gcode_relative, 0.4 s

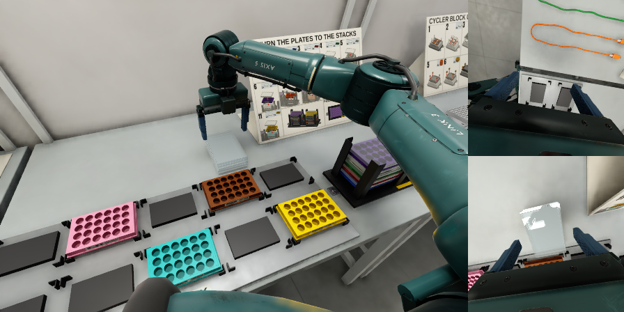R 578 -151 82, 0 0 -100, 5 -100 0, 104. L 290 436 163, -2 1 -100, 100 0 -2, 104. Base. Head -18 43. Camera 108 -25 438, 70 -23 -68, -31 -95 0

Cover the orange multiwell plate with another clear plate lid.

T1 G91 G1 X-7.4 Y1.4 Z-32.4 A0.0 B-0.1 C-1.0 S103.6
